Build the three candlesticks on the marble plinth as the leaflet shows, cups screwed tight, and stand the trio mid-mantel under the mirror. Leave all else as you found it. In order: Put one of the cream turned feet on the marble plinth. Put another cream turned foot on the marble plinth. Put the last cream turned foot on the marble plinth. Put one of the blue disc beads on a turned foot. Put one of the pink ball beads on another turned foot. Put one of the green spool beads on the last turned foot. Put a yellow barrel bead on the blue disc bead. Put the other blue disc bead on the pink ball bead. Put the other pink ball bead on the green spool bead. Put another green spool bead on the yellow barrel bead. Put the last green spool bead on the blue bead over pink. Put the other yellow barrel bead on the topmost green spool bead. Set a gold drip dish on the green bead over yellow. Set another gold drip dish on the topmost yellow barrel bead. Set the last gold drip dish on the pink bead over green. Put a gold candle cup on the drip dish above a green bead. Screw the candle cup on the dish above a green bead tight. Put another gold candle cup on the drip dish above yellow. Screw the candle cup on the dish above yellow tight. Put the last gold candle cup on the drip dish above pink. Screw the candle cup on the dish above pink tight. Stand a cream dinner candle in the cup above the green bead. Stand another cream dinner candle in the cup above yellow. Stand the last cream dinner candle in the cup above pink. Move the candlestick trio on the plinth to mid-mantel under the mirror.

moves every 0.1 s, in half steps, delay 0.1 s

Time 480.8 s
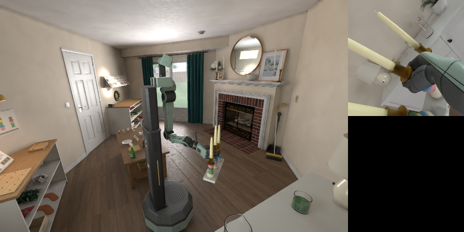C517 R577653495599509495493522403000t518552646i529568649m508566647r486552567e479660602

B504500502
B504500502
B505500502
B505500502
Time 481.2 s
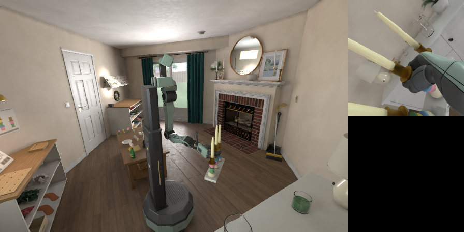C517 R579653496599509495493522403000t518552646i529568649m508566647r486552567e480660603

B505500503
B505500503
B506500503
B506500502
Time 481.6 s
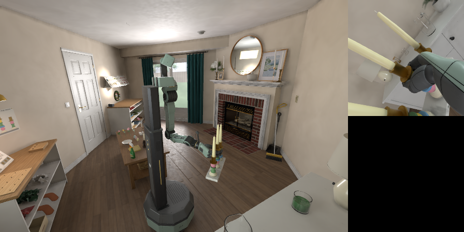C517 R582653498600509496494522403000t518552646i529568649m508566647r486552567e482660604

B506500503
B506500503
B507500503
B507500503
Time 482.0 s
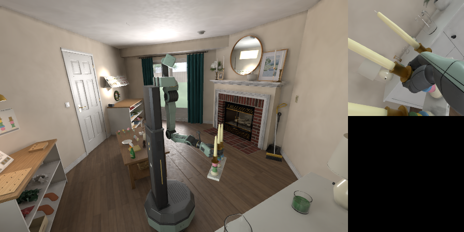C517 R585653500600509497495522403000t518552646i529568649m508566647r486552567e484660605

B507500503
B507500503
B508500504
B508500504
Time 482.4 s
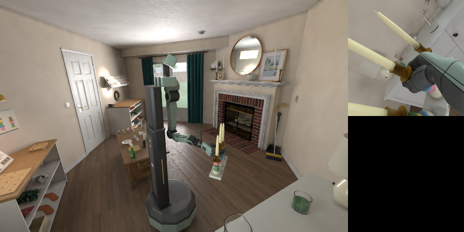C517 R589653503600509498496522403000t518552646i529568649m508566647r486552567e487660607

B508500504
B508500504
B509500504
B509500504
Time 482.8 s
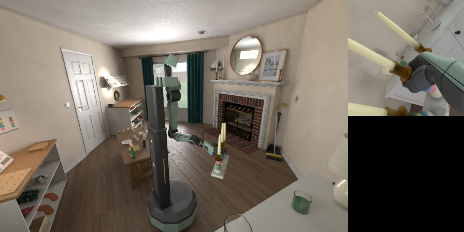C517 R593653506600509499497522403000t518552646i529568649m508566647r486552567e490660608

B509500504
B509500504
B510500504
B510500504
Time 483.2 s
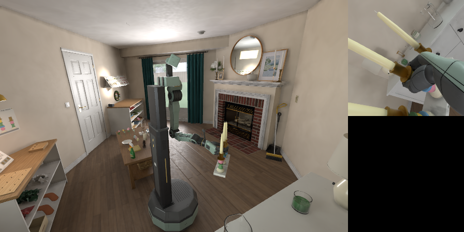C517 R598653509600509500498522403000t518552646i529568649m508566647r486552567e493660610

B510501505
B510501505
B510500504
B510500504
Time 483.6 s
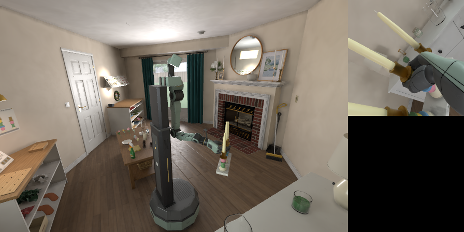C517 R603653513600509502500522403000t518552646i529568649m508566647r486552567e497660613

B511501505
B511501505
B511500504
B512500504
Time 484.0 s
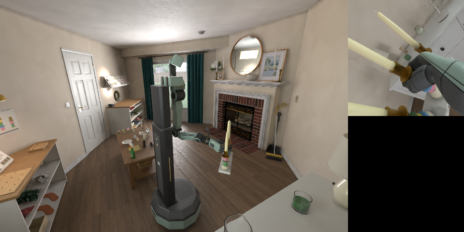C517 R608653517600509503501522403000t518552646i529568649m508566647r486552567e501660615

B512500505
B512501506
B512501506
B512500504
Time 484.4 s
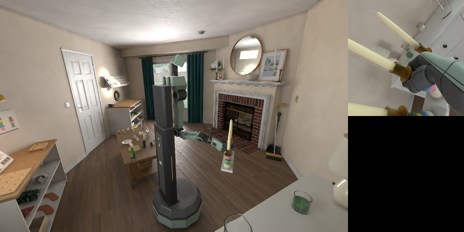C517 R614653522599509505503522403000t518552646i529568649m508566647r486552567e505660618

B512500504
B513500506
B513501506
B513500506
